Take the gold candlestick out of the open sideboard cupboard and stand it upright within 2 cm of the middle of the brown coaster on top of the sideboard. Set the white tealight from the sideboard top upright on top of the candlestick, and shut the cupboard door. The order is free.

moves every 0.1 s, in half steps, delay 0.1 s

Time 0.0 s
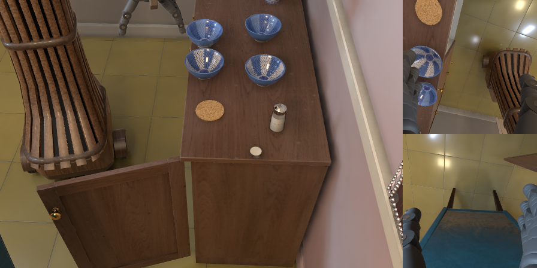C550 R322692400500600500598500518126t500425645i523574647m500574647r477574647e308662480 L468663479500600500402500482126t500576645i523426647m500426647r477426647e503606557

hold
R500504500 L500504500
R500514500e500514500 L500514500e500514500
R500526502e500530500 L500526500e502522500
R500538500e500540500 L500538500e500538500
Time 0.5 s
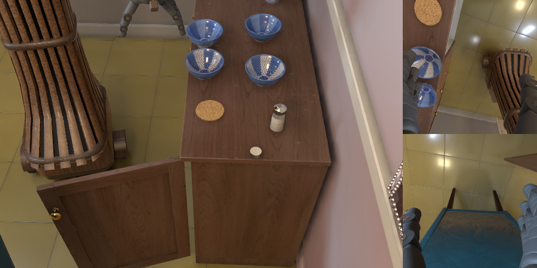C550 R322695400500600500598500518126t500425645i523574647m500574647r477574647e308663480 L468666479500600500402500482126t500576645i523426647m500426647r477426647e503608557

R500548500e500542502 L500548500e496556501
R500550500e500542502 L500550500e493560503
R500544500e500540502 L500544502e498550502
R500538500e500540500 L500538502e500542500
